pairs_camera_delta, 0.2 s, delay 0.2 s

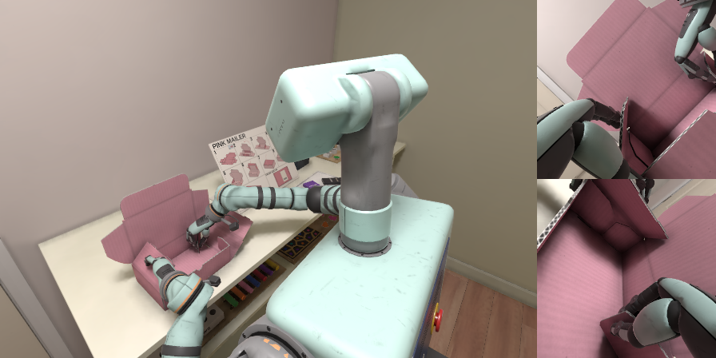R -227 213 867, -13 82 56, -94 8 -33, 0, tips 15 35 104, 18 45 106, 3 43 104. L -277 255 693, -40 55 73, 62 75 -22, 81, tips 12 13 102, 16 -91 103, 3 -90 106. Base. Camera 632, 0 -88 -47

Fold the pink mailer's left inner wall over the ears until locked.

R: position x=+0 y=+8 z=+5 rotation rx=-0.2 ry=+0.2 rz=-0.4 thumb thumb_x=+1 thumb_y=+25 thumb_z=-12 index index_x=-2 index_y=-19 index_z=-9 middle middle_x=+1 middle_y=-6 middle_z=-3 | L: position x=+3 y=+1 z=+16 rotation rx=-2.6 ry=+0.4 rz=-1.9 grip=-3 thumb thumb_x=+1 thumb_y=-5 thumb_z=+1 index index_x=+4 index_y=+1 index_z=+0 middle middle_x=+0 middle_y=-1 middle_z=+0 | base forward=+0 left=+0 turn_left=+0.0
